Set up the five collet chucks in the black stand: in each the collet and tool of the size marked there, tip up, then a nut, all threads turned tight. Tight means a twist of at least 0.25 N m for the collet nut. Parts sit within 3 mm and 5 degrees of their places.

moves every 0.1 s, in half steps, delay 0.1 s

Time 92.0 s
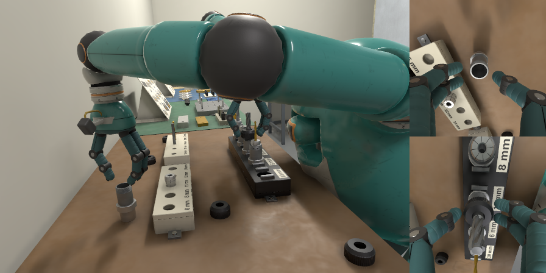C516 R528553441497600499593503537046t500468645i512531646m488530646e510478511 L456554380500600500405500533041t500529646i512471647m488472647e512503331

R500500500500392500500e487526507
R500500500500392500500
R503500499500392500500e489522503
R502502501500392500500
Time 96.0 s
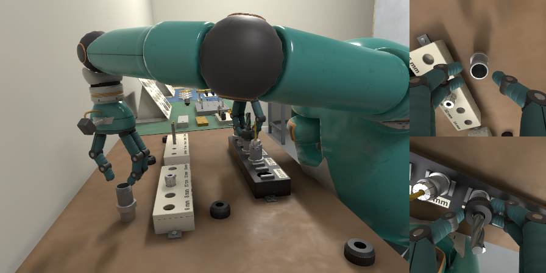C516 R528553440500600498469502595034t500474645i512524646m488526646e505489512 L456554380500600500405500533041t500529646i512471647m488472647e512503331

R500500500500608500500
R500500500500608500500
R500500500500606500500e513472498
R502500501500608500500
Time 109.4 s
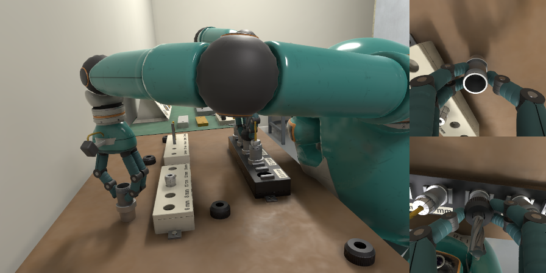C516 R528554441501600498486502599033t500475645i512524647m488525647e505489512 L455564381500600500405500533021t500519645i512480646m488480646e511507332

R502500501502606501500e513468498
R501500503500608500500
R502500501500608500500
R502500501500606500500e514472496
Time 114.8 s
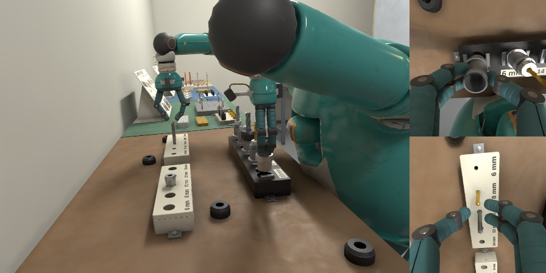C516 R471549487500600500600500505019t500481646i512517646m488517647e523493540 L532552403500600498504502600022t500519645i512480647m488480647e514496332

R503540499t500501500 L500526500499500502500
R502536501t500505498i500498499m500497499 L500524500e497508503
R502528501t500502500i500499501m500498500 L502520501e497506503
R500520500t500504498i500498499m500497499 L502516501e496508499
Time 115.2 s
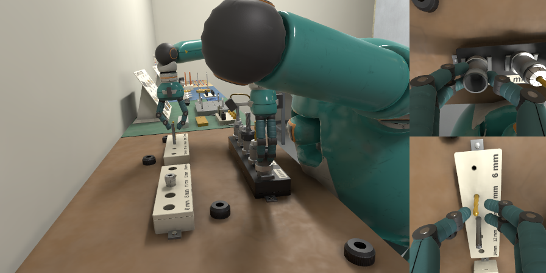C516 R471557487500600500600500505016t500484645i512516646m488516646e523496541 L532558403499600497505503600022t500519645i512480647m488480647e513499333

R500512500t500502501i500499501m500498501 L500512500e498506499
R500508500t500504500i500496500m500496500
R500504500t500503501
R500502500t500504500i500495500m500495500
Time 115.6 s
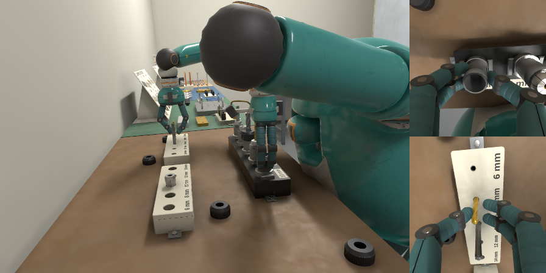C516 R471559487500600500600500505010t500487645i512514646m488513646e522496541 L532560403499600497505503600022t500519645i512480647m488480647e512499333

Rt500504500i500496500m500496500
R500502500t500505500i500496500m500496500
Rt500505500i500495500m500495500
Rt500499500i500501500m500495500
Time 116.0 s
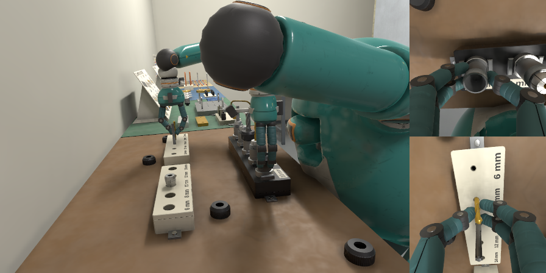C516 R471560487500600500600500505001t500491646i512510647m488508646e522496541 L532560403499600497505503600022t500519645i512480647m488480647e512499333

Rt500505498i500496498m500497499
Rt500510495i500491496m500495497
Rt500515492i500488494m500492495
R502498501t500513493i500488495 L500500500t500489496i500509497m500510496
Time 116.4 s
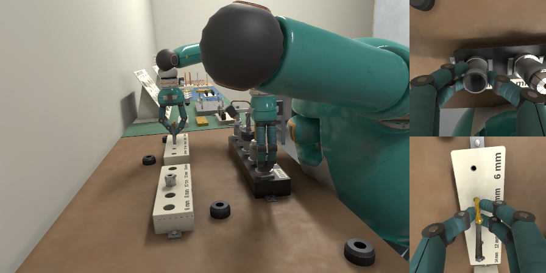C516 R471560487500600500600500505000t500493645i512510647m488503645e522496541 L532560403499600497505503600022t500519645i512480647m488480647e512500332

R502492501i500487495 Lt500496499i500503499m500503499
R500484500 L500498500t500501500i500499500m500499500
R500468500 L500496500t500502500i500498500m500498500
R500458500 L500492500t500503500i500497500m500497500
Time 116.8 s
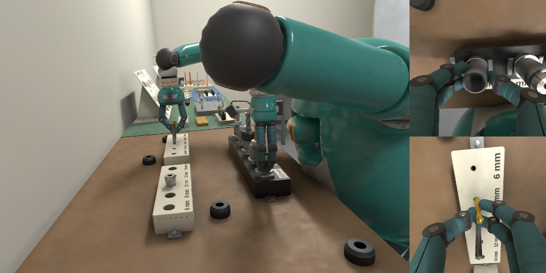C516 R471558487500600500600500505000t500494644i512509647m488502644e523495541 L532560403499600497505503600025t500521645i512478647m488478647e512499332

R500454500 L500484500t500504500i500496500m500496500
R500456500 L502476501t500507500i500494500m500494500
R500466500 L500470500t500506500
R500476500 L500468500
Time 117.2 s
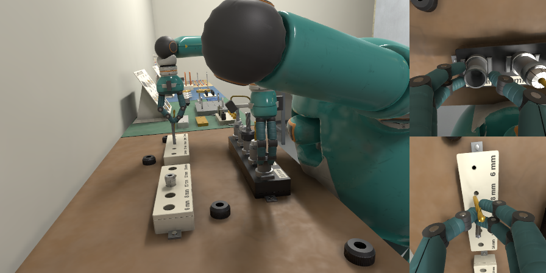C516 R471548487500600500600500505000t500494644i512510647m488502644e523493541 L532556403499600497505503600036t500526645i512473647m488473647e513497332

L500480500t500502500
R500496500
Rt500511495i500486494
hold
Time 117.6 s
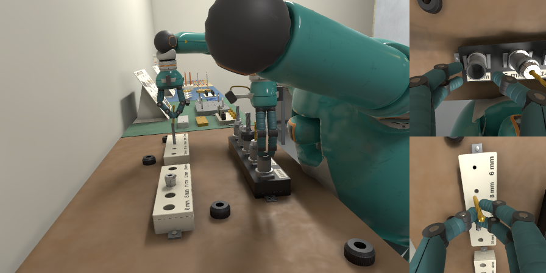C516 R471546487500600500600500505000t500494644i512510647m488502644e523493540 L532552403499600497505503600041t500529645i512471647m488471647e514495332

R503500499 L497498501t500496500i500504500m500504500
R516496490503500499500 L485488500500508500500t500496499i500503499m500504499
R536492480503500497500 L470480497501516498500t500497500i500504500m500504500
R559486466501498496500e510484501 L449486494501524498500t500495499i500504499m500504499
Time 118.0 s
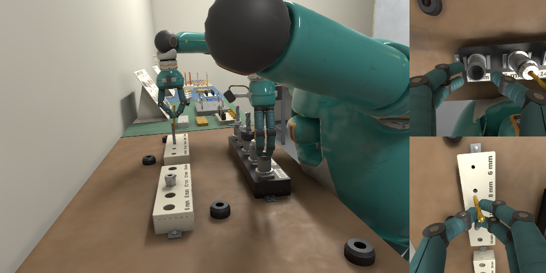C516 R473545487501600501600499504000t500494644i512509647m488502644e523493540 L530551403499600497507503600036t500527645i512474647m488474647e514495332

R576482459501500496500e512482502 L435496492501532498500t500501500i500500501m500501500
R583482455501500496500e509482499 L431502493500536500500t500501500i500500501
R586482454502500494500 L430506495500536500500i500499500
R586480454502500494500 L431508493500536500500
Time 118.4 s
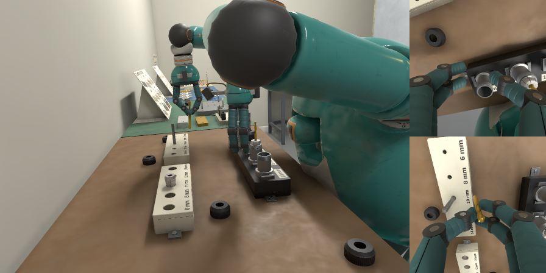C516 R488542478503600502600497505000t500494644i512509647m488502644e525489540 L517549401500600498529502596033t500525645i512475647m488476646e515499328

R586482454502500494500 L431508493502534501500
R586480454502500494500 L431506493502534501500
R586480454502500494500e493470475 L431508493500536500500e495512503
R585480451502500494500e493464470 L431508493500536500500e496510507
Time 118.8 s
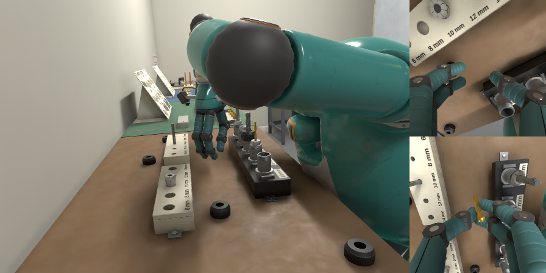C516 R508538468506600504600494505000t500494644i512509647m488502644e525485537 L502551400500600499553501585033t500526645i512475646m488476646e514505328

R582484455 L430508495502536501500e493512508
R561496467502500494500 L431510493502536501500
R536510480 L435514494500534500500
R516510490499500496500 L445520495500528500500
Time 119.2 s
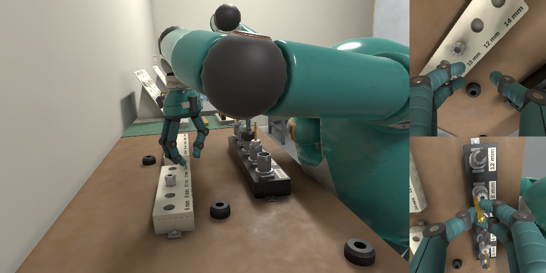C516 R525535459509599506599491505000t500494644i512509647m488502644e522478529 L485553398500600500577500564033t500526645i512475646m488476646e511509330

R505504497 L459522497502522501500
Ri500485493 L480512498502512501500
L494504498
hold
